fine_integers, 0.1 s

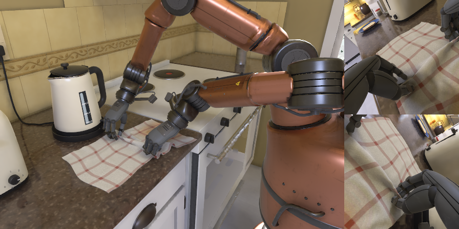R 222 -622 926, 2 -6 -100, 100 -4 2, 7, tips 13 32 103, 18 51 105, 3 52 105, -10 49 102. L 235 -475 926, -7 -38 -92, -98 20 -1, 6, tips 14 -26 104, 13 -53 105, 6 -36 62, -8 -34 55. Camera 740 -81 1353, -76 -48 -43, -53 85 0
22180,-62225,92578,22229,21388,-461,734,1320,3160,10263,1753,5105,10455,347,5203,10480,-1047,4933,10219,23453,-47458,92626,17748,-21816,3675,592,1361,-2628,10444,1313,-5330,10548,551,-3631,6191,-846,-3398,5519

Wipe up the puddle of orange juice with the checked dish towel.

21820,-62277,92320,22269,21419,-521,0,1520,4860,9563,1653,4005,10055,347,4603,10280,-1046,4821,10192,23052,-47430,92183,17752,-21831,3586,0,1561,-5128,9444,1712,-2930,9548,550,-3661,5868,-846,-3397,5235
